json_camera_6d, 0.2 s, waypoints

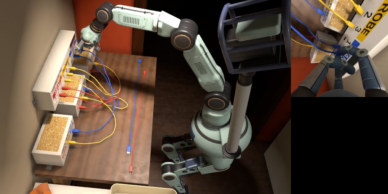R -310 -230 1350, -57 52 64, -82 -43 -38, 21, tips 0 29 103, 13 1 142, -14 2 143. Base. Camera 1129, 7 -66 -74
{"arm": {"position": [-0.310, -0.230, 1.350], "rotation": [-0.079, 0.737, -0.671, -0.821, -0.430, -0.375], "gripper": 0.021, "thumb": [0.000, 0.029, 0.103], "index": [0.013, 0.001, 0.142], "middle": [-0.014, 0.002, 0.143]}, "base": [0.000, 0.000, 0.000]}

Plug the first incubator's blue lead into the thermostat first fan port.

{"arm": {"position": [-0.326, -0.181, 1.375], "rotation": [-0.117, 0.729, -0.675, -0.796, -0.475, -0.376], "gripper": 0.007, "thumb": [0.000, 0.029, 0.102], "index": [-0.007, -0.002, 0.130], "middle": [0.008, 0.000, 0.130]}, "base": [0.000, 0.000, -0.001]}
